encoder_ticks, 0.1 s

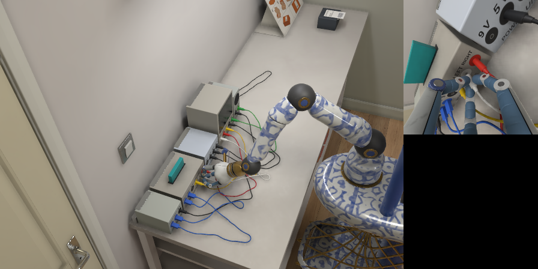R joints -13 46 21 108 49 -39 141, 646 233 870, 80 5 -60, -60 -4 -80, 6, tips 0 -10 143, 10 6 145, -10 5 145. Torso joints 512. Base. Camera 69 1230 2287, 35 -61 -71, -90 -43 -8
1900,2576,2288,3275,2600,1605,3649,6,0,-10,143,10,6,145,-10,5,145,512,0,0,2048

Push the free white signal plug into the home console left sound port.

1902,2589,2282,3249,2601,1615,3638,11,0,4,135,-16,-9,126,16,-9,125,512,0,0,2048
